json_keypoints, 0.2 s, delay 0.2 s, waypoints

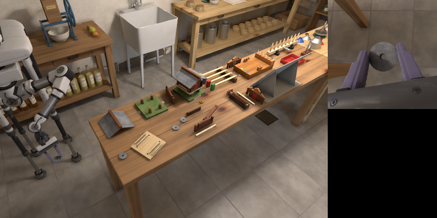R 676 96 766, 58 15 -80, 25 -97 0, 43. Base. Camera 1635 234 1873, -61 39 -69, 54 84 0
{"arm": {"points": [606.2, 77.6, 861.7, 667.8, 126.1, 765.6, 683.7, 65.6, 765.6]}, "base": [0.0, 0.0, 0.000]}

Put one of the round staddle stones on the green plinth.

{"arm": {"points": [606.3, 77.5, 884.4, 669.4, 120.2, 788.3, 682.3, 71.3, 788.3]}, "base": [0.0, -0.1, 0.000]}
